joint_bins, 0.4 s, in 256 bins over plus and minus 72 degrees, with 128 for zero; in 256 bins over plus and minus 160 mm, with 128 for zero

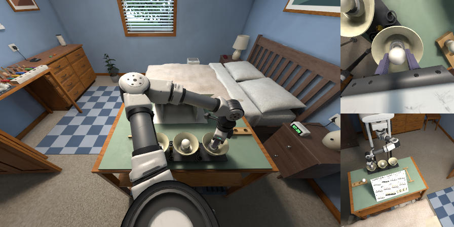R joints -25 108 97 123 78 75 -155, 566 -237 139, 0 0 -100, 86 -51 0, 43. Torso joints 665. Base. Head 0 45. Camera 251 0 659, 71 0 -71, 0 -100 0

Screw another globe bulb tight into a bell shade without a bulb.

128 128 128 128 128 128 128 85 128 128 128 128 128 128
